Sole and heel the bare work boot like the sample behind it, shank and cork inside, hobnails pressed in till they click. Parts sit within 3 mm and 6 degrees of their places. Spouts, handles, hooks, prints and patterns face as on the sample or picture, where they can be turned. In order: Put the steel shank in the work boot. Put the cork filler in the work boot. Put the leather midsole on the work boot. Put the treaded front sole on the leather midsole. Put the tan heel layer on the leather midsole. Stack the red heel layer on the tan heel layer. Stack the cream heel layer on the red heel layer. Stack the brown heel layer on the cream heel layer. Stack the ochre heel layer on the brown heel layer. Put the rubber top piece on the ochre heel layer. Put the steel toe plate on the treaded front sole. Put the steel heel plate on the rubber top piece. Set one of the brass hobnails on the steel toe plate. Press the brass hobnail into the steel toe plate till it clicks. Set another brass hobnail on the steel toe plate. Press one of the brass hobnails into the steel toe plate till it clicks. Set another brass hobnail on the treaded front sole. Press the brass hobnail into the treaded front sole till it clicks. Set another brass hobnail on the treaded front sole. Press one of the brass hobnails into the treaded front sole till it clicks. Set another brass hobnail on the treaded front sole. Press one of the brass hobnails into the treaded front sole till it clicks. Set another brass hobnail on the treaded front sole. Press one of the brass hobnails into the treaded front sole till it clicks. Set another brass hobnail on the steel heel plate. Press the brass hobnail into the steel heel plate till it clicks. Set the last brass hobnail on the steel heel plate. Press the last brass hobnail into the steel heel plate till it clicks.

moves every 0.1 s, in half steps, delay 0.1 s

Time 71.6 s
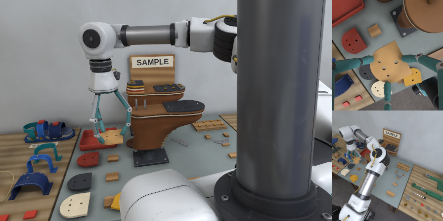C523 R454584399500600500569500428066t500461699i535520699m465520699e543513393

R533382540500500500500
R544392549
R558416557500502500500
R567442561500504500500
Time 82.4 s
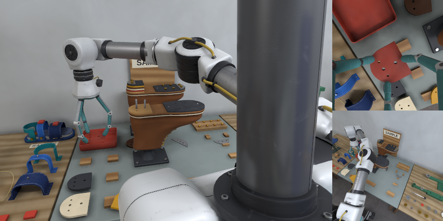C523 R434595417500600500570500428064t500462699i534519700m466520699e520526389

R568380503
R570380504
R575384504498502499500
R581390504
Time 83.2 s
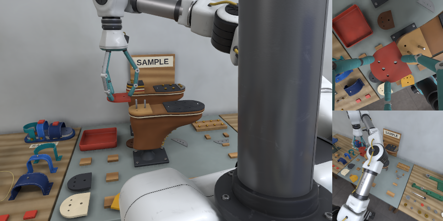C523 R460559420499600500568500426064t500462699i534519700m466520699e543508390

R576506506e571500511
R555510504
R530506500
hold
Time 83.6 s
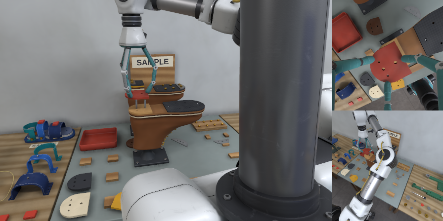C523 R474558422500600500567501426064t500462699i534519700m466520699e556506392

R502500496498500499500
hold
hold
hold
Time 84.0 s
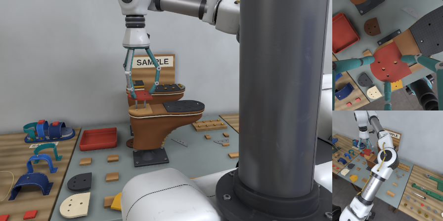C523 R476559422500600500567500426064t500462699i534519700m466520699e558506392

R497498497500502500500
R497502497498502499500
R496506498
R497510497
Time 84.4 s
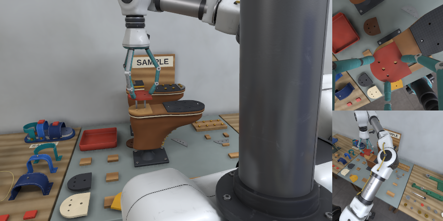C523 R476559422500600499567499426064t500462699i534519700m466520699e558507392

R497510497
R500512496
R499512497
R499514497
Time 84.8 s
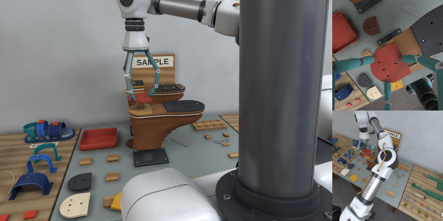C523 R476562421500600499567499426064t500462699i534519700m466520699e558508392

R499512497
R499512497
R499512497
R499514497
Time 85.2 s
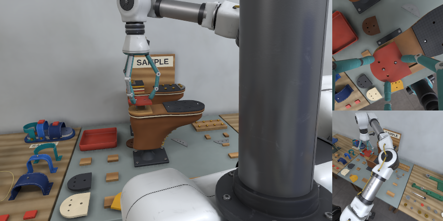C523 R476564422500600499567499425064t500462699i534519700m466520699e558509393

R499514497
R499512497
R499512497
R499512497
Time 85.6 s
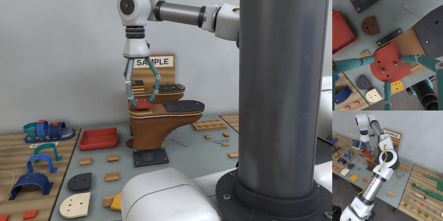C523 R476567422500600499567499425064t500462699i534519700m466520699e559510394

R499512497
R499512497
R499512497
hold
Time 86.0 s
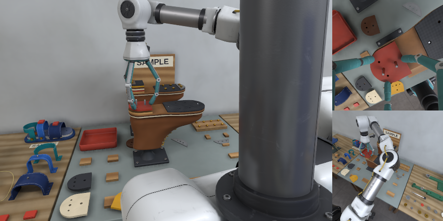C523 R476569422500600499567499425064t500462699i534519700m466520699e559511394

R499504497
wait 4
Rt500506499i490495498m510494498
Rt500499500i498499499m502499499
Rt500494501i504502500m497502500
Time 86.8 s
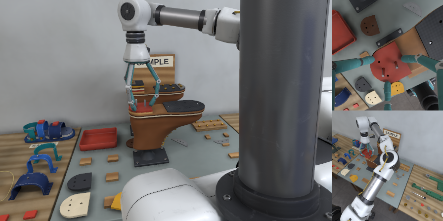C523 R476570422500600499567499425064t500462699i534519700m466520700e559511394

Rt500493501i505503500m495503500
Rt500493500i505503500
Rt500497500m498501500
Rt500501500
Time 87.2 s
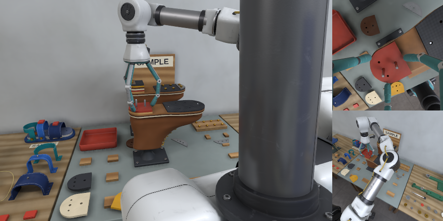C523 R476570422500600499567499425077t500455699i539522699m462522699e559511395

Rt500501500
Ri499500500
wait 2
R498486495
R498474490500502500500
R489464474
R481468453500504500500
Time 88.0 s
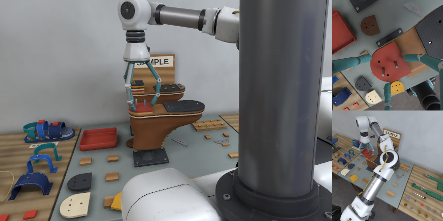C523 R476569421500600499567499425076t500455699i538522699m462522699e559511394

R465484424501504498500
R452506403501506498500
R442536392
R435558392500502500500e461506499
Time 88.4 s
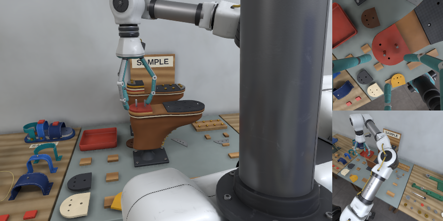C523 R471566411500600499565499424076t500455699i538522699m462522699e556508393

R432576399
R430584405
R431590407501498503500
R432592410
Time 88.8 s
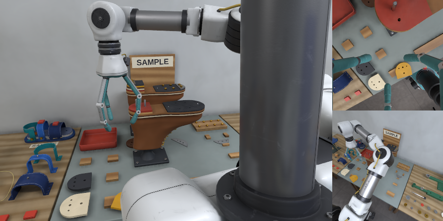C523 R460577394501600499564499423076t500455699i538522699m462522699e548509392

R432594410
R431594412500498500500t500499500i501500500m499501500
R430596414500498500500
R432592414500496500500t500498500i502501500m498501500
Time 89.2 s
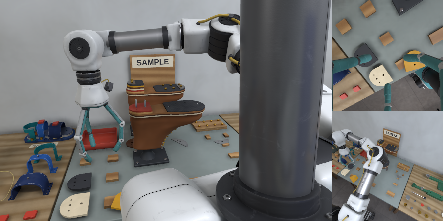C523 R449593380500600500565500424076t500455699i538522699m461522699e537515392

R438586421
R447574431
R457558447
R469540461501498503500e462516486
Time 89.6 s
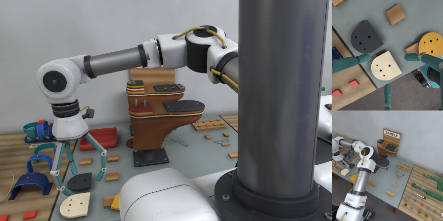C523 R438608366501600500566499425080t500453699i540523699m460523699e523521389

R483522478
R492508488
R498500495500500500500
hold
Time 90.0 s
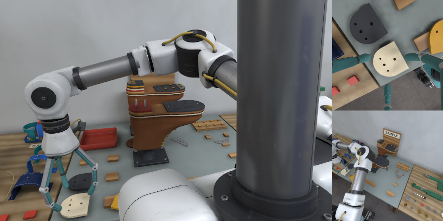C523 R434614362500600500567500425080t500453699i540523699m460523699e518523387

hold
R501512498
R501526498
R502534496
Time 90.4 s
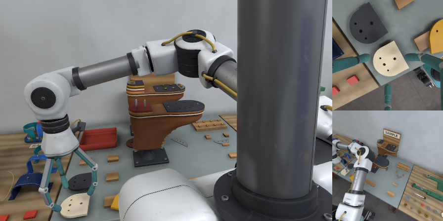C523 R434614362500600500566500425080t500453699i540523699m460523699e518523387

R500532496t500502500i498499500m502499500
R500524496t500505500i494497500m506497500
R501518498t500502500i498499500m502499500
hold
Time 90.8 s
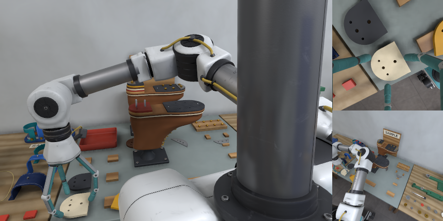C523 R434619361500600500567500425075t500456699i538522699m462522699e517526387

Ri502501500
hold
Rt500503500i498499500m502498500
Rt500508500i492496500m507496500
Rt500512500i490494500m510494500
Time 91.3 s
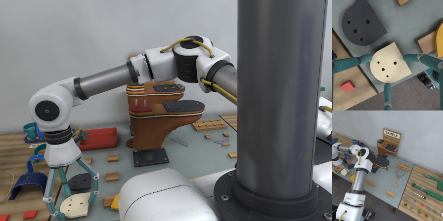C523 R434621362500600500567500425072t500457699i537521699m463521699e517527388

Rt500502500i497498500m503498500
Rt500506498i491494498m510494498
Rt500508498i488493497m512493497
Rt500510498i487492497m513493497
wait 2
R499494497
R499486497
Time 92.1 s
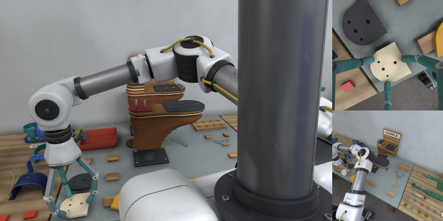C523 R434620361500600500566500425063t500463699i533519699m467519699e517526388

R500474500
R501464503
R509452510
R517440520
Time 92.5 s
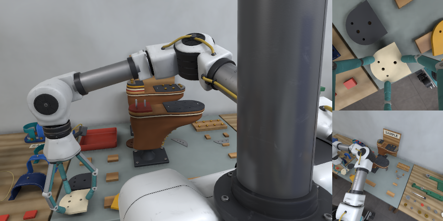C523 R434616362500600500567500425063t500463699i533519699m467519699e518525387

R531424535
R540410548
R550402561500502500500
R555398565
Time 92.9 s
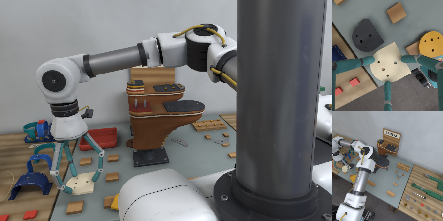C523 R440604368500600500566500425063t500463699i533519699m467519699e524519389

R558398568
R559398571
R559398571501502498500
R558398573
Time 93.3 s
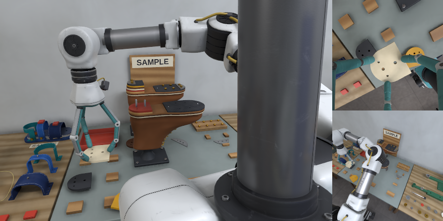C523 R449587380499600500566500425063t500463699i533519699m467519699e537513391

R558400573e558466497
R557400575500502500500
R558404577
R559408582
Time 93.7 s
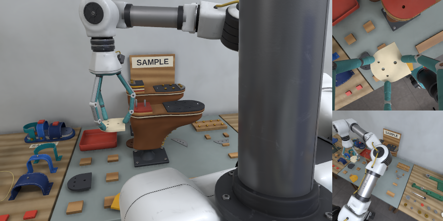C523 R459570393500600500565500424063t500463699i533519699m467519699e547507391

R560424589
R558440594501498498500
R553468595
R545490587501496498500
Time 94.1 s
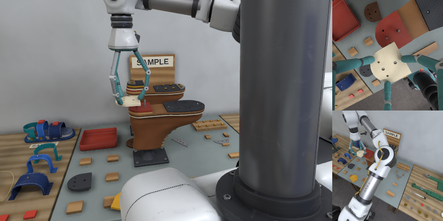C523 R470558409500600500565500424063t500463699i533519699m467519699e555504391

R534506569
R523510549
R511508524
R505502509
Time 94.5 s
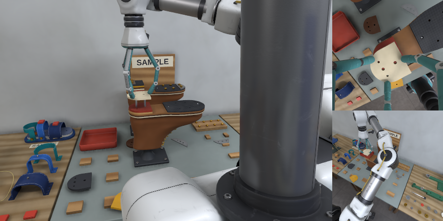C523 R475559421500600499566499425063t500463699i533519699m467519699e557507392

hold
R499498497
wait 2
R499500497
R500502496502498501500
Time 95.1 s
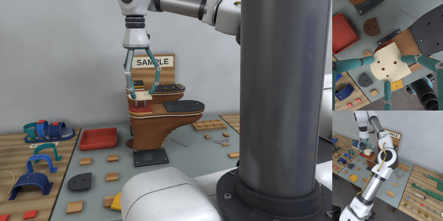C523 R476559422500600500566500425063t500463699i533519699m467519699e558507392

R500506496
R497510497
R497512497
R497512497
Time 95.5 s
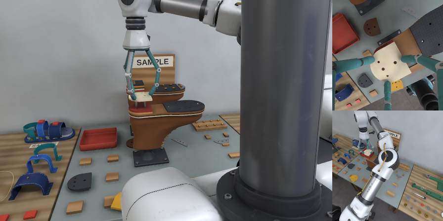C523 R476561422500600501567501426063t500463699i533519699m467519699e559507393

R500512496
R500512496
R499512497
R499512497
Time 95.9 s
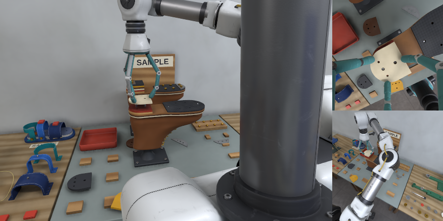C523 R476563421500600500567501426063t500463699i533519699m467519699e559508393

R499512497
R499512497
R499512497
R499514497
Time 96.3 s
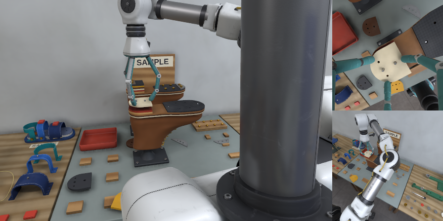C523 R476566421500600500567501426063t500463699i533519699m467519699e559510394

R499514497
R499512497
R499510497
hold
